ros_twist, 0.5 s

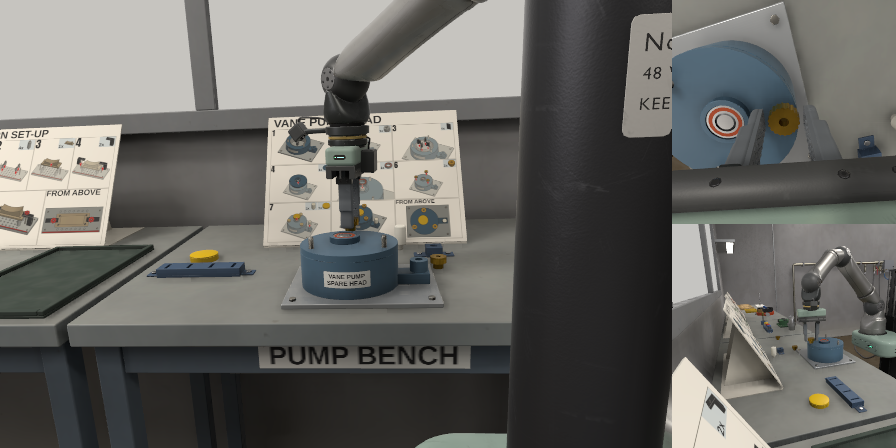R 558 270 99, 0 0 -100, 98 -18 0, 35. Camera -237 225 272, 97 9 -22, 8 -100 -4

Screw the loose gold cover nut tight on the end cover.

twist: {linear: {x: 0.000, y: 0.000, z: 0.000}, angular: {x: 0.00, y: 0.00, z: 2.22}}
gripper: {position: 0.035}
